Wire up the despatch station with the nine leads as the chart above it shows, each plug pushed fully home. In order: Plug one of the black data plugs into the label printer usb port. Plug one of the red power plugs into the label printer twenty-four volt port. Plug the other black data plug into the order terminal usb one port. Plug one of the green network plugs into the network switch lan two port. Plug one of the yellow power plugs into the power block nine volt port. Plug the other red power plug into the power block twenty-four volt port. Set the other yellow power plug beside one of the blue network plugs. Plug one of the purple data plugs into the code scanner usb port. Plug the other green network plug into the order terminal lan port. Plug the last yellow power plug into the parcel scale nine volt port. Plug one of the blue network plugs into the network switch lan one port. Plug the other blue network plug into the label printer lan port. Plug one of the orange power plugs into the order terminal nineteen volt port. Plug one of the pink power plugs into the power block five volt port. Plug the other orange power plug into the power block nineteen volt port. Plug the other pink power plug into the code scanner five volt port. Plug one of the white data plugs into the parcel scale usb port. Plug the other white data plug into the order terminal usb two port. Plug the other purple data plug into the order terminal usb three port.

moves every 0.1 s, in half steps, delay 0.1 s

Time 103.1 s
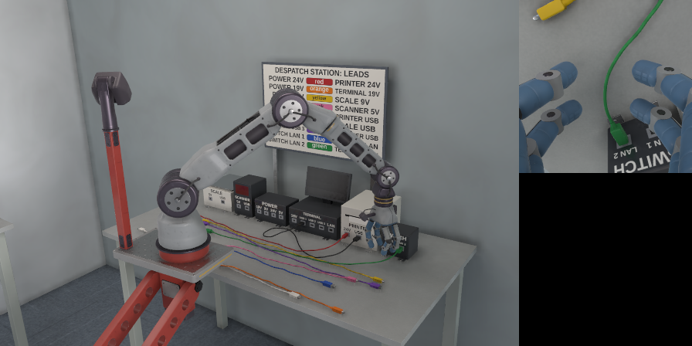C518 R592695631501600499464501593043t519470647i518530647m482530647r482470647e518573626

R459508493500560500500
R459508493500560500500
R459510493500562500500
R457508492502562501500
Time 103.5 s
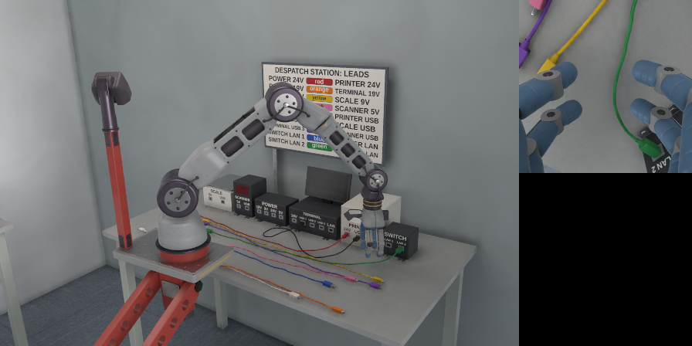C518 R584697630501600499508501600043t519470647i518530647m482530647r482470647e515568626

R457508492502560501500
R459508493499560502500
R457510495499560502500
R460508494500556500500
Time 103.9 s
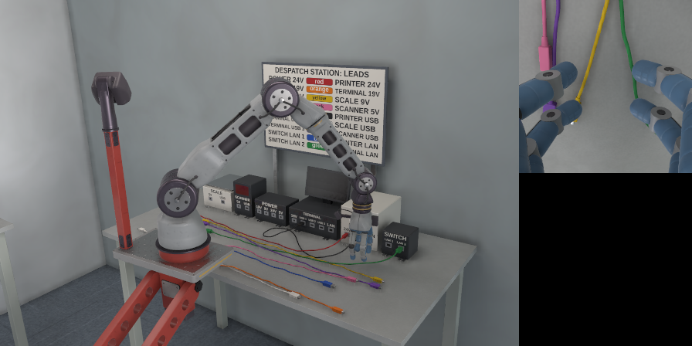C518 R575699629500600499550501587043t519470647i518530647m482530647r482470647e512565625

R469506495500544500500
R481504496500528500500
R491502499500514500500
hold
